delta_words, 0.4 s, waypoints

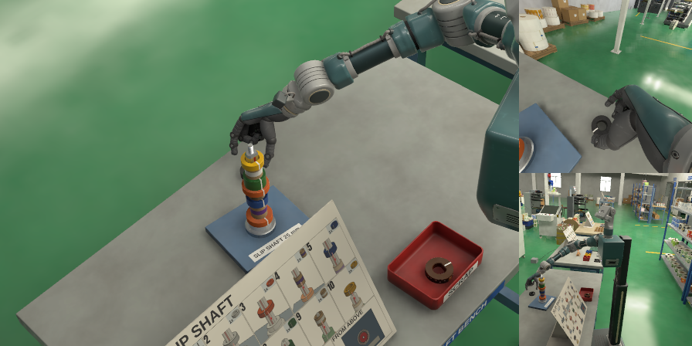R -131 1338 1302, -26 87 -42, -84 1 54, 42, tips 15 7 124, 15 86 125, 6 44 75, -10 40 66, -21 39 60. Base. Camera 1396, -6 73 68, 100 8 0

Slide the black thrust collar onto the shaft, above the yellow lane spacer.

R down 36 close 3t500503500i500497500m500500499r500500500l500500500 B500500500
